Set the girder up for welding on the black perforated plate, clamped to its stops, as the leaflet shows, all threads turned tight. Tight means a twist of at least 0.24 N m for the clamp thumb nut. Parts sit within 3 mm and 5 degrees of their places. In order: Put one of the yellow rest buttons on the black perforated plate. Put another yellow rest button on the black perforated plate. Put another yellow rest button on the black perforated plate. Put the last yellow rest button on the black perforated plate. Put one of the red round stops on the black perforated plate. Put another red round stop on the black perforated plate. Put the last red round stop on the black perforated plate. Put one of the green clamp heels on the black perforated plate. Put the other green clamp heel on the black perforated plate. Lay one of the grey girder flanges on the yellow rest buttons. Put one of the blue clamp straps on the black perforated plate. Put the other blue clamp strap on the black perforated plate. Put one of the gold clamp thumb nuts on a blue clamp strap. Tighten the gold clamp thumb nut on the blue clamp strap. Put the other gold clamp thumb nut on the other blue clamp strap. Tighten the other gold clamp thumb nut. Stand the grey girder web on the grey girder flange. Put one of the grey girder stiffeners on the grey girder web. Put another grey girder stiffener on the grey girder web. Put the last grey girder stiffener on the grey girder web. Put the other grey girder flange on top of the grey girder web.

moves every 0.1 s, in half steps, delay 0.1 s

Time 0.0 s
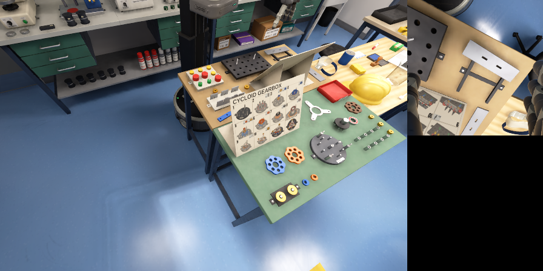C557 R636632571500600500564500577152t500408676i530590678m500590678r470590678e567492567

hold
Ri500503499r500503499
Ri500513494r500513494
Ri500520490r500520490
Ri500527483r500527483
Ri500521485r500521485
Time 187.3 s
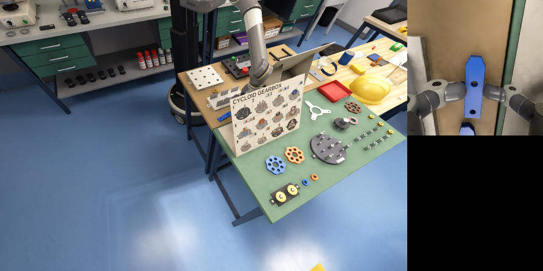C557 R569688420498600503543504410019t500477658i530622660m500519660r470622660e549578505

Rt500501499m500496498
Rt500508497i500499500m500489494r500499500
Rt500513493i500496503m500483489r500496503
Rt500514492i500493505m500480487r500493506
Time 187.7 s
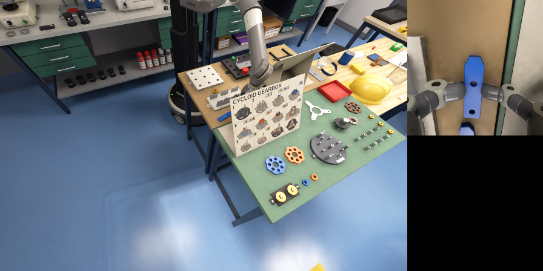C557 R569688420498600503543503410018t500476658i530618663m500518660r470618663e549578505

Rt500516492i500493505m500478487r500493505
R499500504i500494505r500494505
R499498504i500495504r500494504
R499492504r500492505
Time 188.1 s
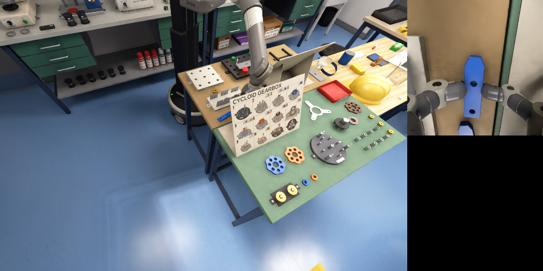C557 R569687420499600502543502410018t500477659i530613667m500518660r470613667e550576506

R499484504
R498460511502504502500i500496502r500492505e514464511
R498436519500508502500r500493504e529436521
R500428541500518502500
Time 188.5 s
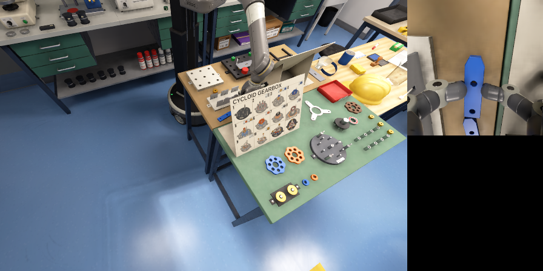C557 R569679422499600503541503409017t500477659i530605672m500518660r470604672e553568508

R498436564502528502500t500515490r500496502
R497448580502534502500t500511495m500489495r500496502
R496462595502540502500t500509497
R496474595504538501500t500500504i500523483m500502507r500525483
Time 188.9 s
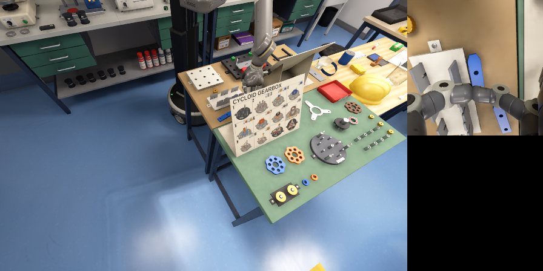C557 R569668439499600503516503401000t500487655i530602674m500505654r470599675e562546520

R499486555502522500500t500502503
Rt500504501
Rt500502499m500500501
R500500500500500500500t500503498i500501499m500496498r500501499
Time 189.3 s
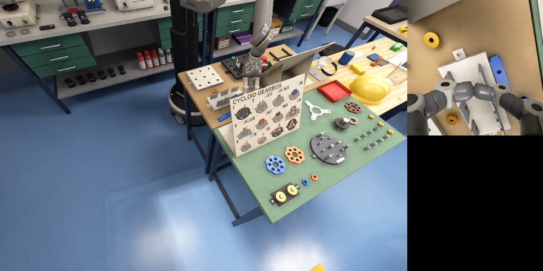C557 R568666445500600504507504400000t500487659i530624658m500507660r470624658e564541524

Rt500488511m500511511
Rt500454523i500500499m500551523
Rt500425516i500501499m500571519r500501499
Rt500435505m500565505
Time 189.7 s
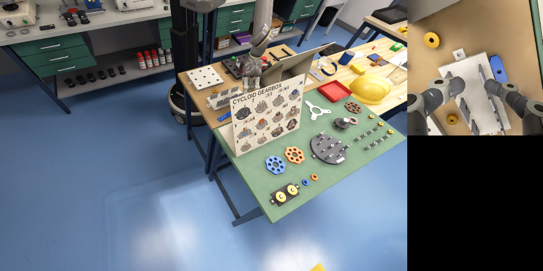C557 R569666446500600503507503400080t500448681i530623658m500552683r470624658e564541525

Rm500538495
Rm500517495
Rm500506498
hold
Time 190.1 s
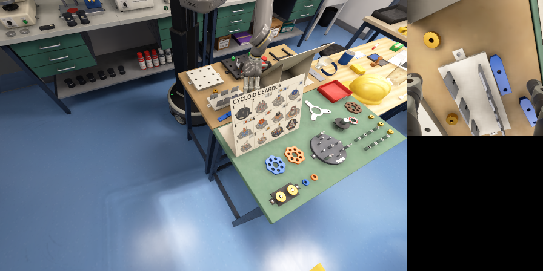C557 R569666446500600503507503400152t500410677i530624657m500590678r470624657e564541525

R500498500500496500500t500501499m500496500
R499494494500482500500t500510499m500488500
R498490488498462502500t500511500m500489500
R495492485498438502500t500510499m500490499
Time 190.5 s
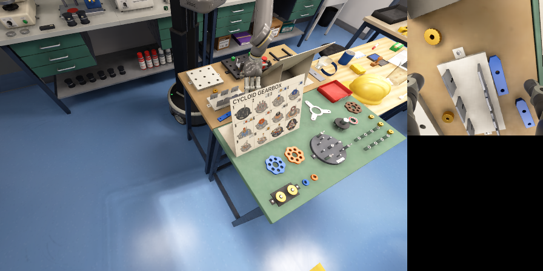C557 R568665444499600503521503402138t500418676i530624657m500579679r470625657e562540524

R494494481498418502500t500508499m500489499
R491496477496410503500t500507500m500490500
R491498477496408503500t500506500m500495500
R493500477496408501500t500505500m500499500
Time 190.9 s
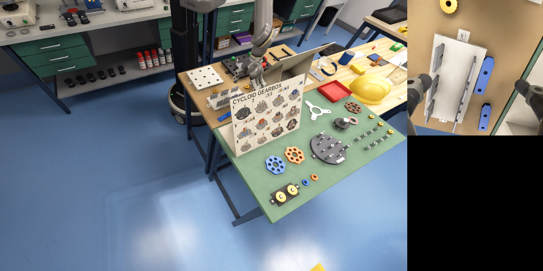C557 R566664440496600499577502437118t500427676i530624657m500568678r470625657e556537520

R493500475494408501500t500501501i500498502m500489501r500498502e468488484
R491506475494408499500t500499500i500500499m500498500r500501500e466492480
R492514479496408499500t500503500e458498474
R491526477496410499500t500504499i500501499e455508468
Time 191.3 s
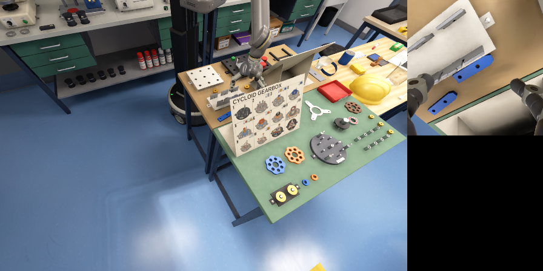C557 R565666434499600494600501503113t500428677i530622660m500564678r470625657e548536515

R491538477495418497500i500505496
R495548485497444496500i500505496m500501500
R496546493500470498500i500502498
R500528498
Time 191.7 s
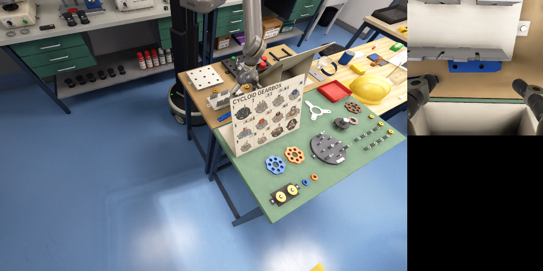C557 R564674431504600493589500545111t500432676i530625657m500566678r470624657e541540509

Ri500501499
hold
hold
R498512500498498500500
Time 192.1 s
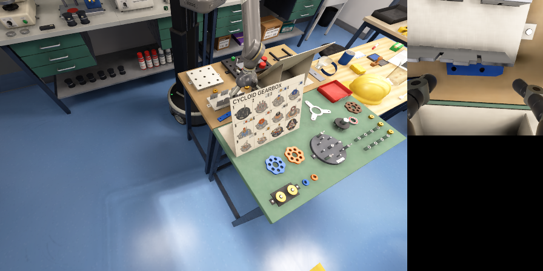C557 R564676431504600493588500547111t500432676i530623658m500566678r470624658e540542508

R498522502
R498530502
R500530500
R500526500
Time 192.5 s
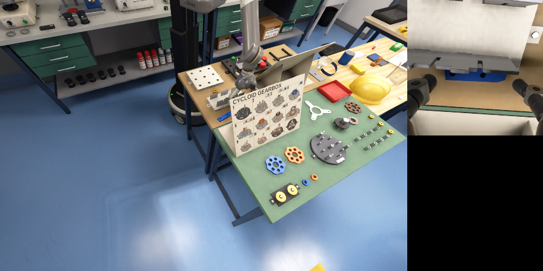C557 R563681431504600492588500548111t500432676i530623658m500566678r470624658e540545507

R500518500
R500512500
R500508500
hold
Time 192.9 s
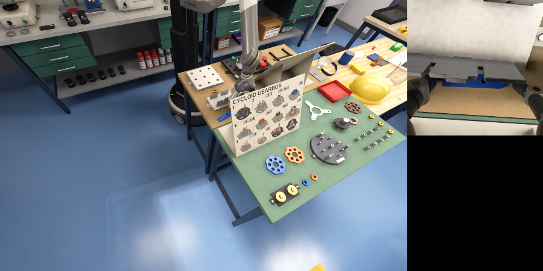C557 R564685431504600492588500548111t500432676i530623658m500566678r470624658e541548506

hold
Rt500508500i500501499m500491500
Rt500502500m500497500r500500499
Rt500505501i500499501m500492501r500498501
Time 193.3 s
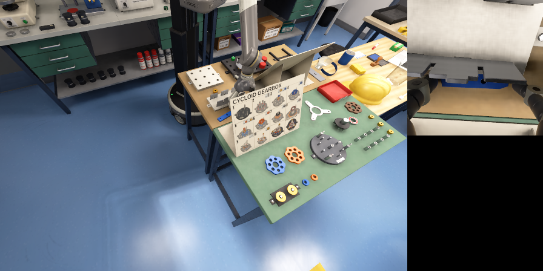C557 R564685431504600492588500548105t500435676i530623659m500563678r470623658e540548506

Rt500507501i500495504m500488501r500494505
Ri500492507m500487501r500493505
Rt500507500i500492507m500488500r500494505
Rt500505500i500492506m500492500r500496502
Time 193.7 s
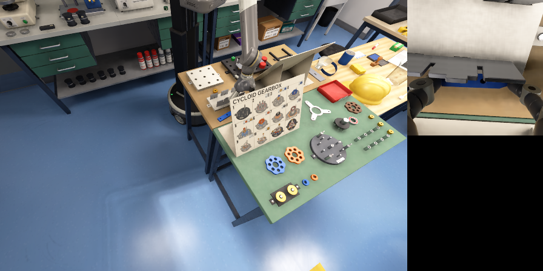C557 R564685431505600492588500548096t500439677i530616665m500558678r470611668e540548506

Ri500497502m500494500r500501499
R512502498498504500500m500493500
R533504491500510500500t500505500i500504497m500492500r500498501
R556504483500516500500i500506496r500498501
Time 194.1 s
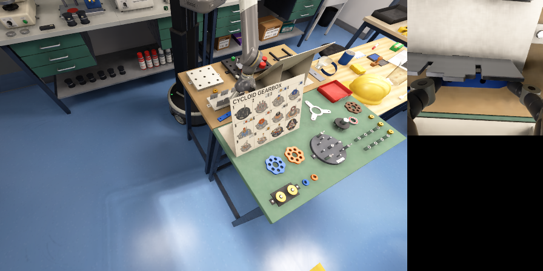C557 R566685430504600492589500545095t500439676i530609670m500557678r470611668e542550506

R569502480500520502500
R572504482500520502500t500506500r500499501
R562504484498518500500
R543502490498512498500
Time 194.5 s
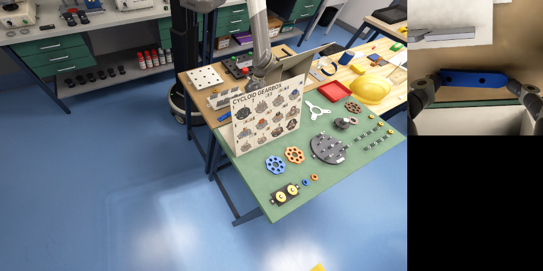C557 R579685426502600492595501533094t500438676i530614666m500556678r470609669e549557507

R521504494t500507500m500495500r500501499
hold
R502504502500500500500
Rt500506500m500494500r500499500
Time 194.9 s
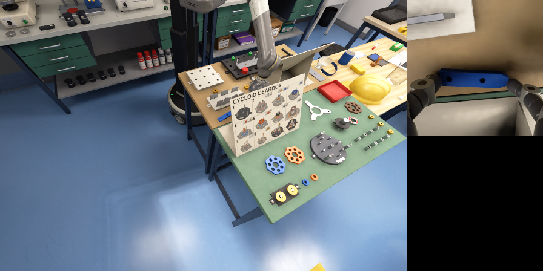C557 R583685425502600491596500529094t500439676i530615666m500557678r470608669e551561508

hold
Rt500503500m500497500r500499500
R502502502t500501500m500501500r500501499
Rt500499500m500502500
Rt500497500m500503500
Rt500496500m500504500r500501500
Rt500494500i500503498m500507500r500505498
Rt500495500i500506495m500508500r500509494
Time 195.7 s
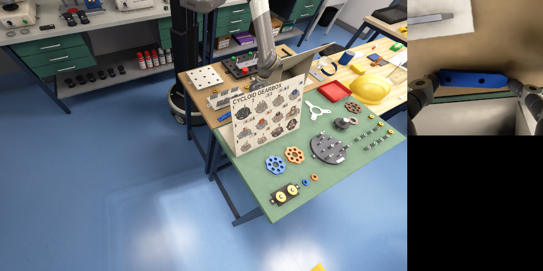C557 R583685425503600491596500529103t500435676i530615665m500561678r470611668e551561508

Rt500498500i500506495m500507500r500510492
Rr500505496
Rt500501500i500505496r500506495
R500500500i500505496
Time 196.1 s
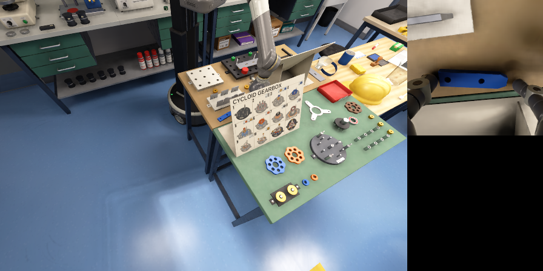C557 R583685425503600491596500529110t500433676i530620661m500566678r470618663e551561508

R500496500i500505496m500501501r500505496
R500488500
R500478500m500498500r500505496
R500470500m500497500r500505496
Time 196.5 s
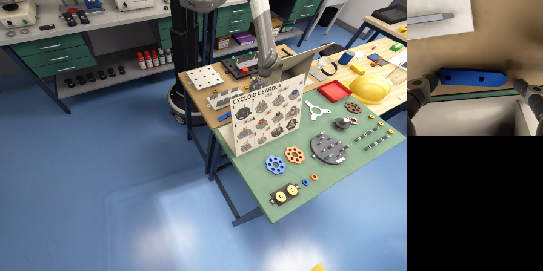C557 R583683425502600491596500529110t500433676i530624657m500567678r470621660e551559508

R500464500
R493450505502508500500
R480434514502524500500r500502498e508442521
R462432524502548502500e510432531
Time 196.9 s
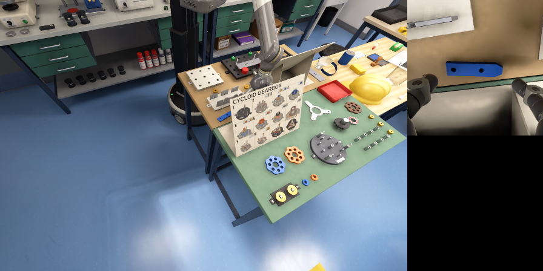C557 R581672426502600491598500521108t500433676i530625657m500565678r470623659e551550511

R441450540506574501500e509434533
R426472547508592498500
R421488544508596498500
R423498535508598498500
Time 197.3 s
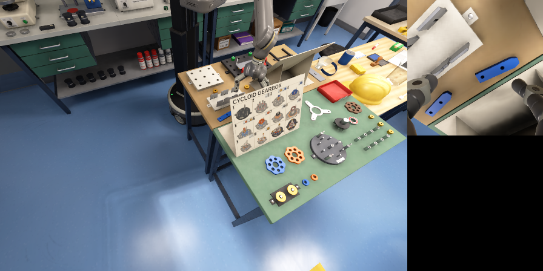C557 R566664436499600495591499458109t500433676i530625657m500565678r470623659e553537518

R433500521508596498500
R439500502506596497500
R446502482503596495500
R452502463503596495500e498536480
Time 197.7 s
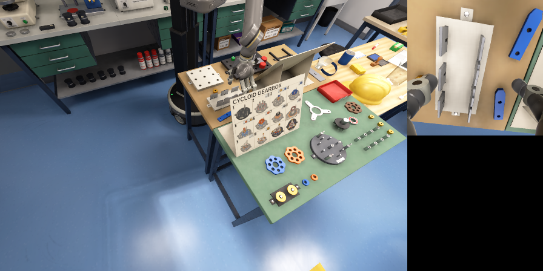C557 R552664437500600499538499407109t500433676i530625657m500565678r470623659e552537517

R459500445503596493500e495548474
R466502431501596494500
R468504419497596494500
R470516412495594495500
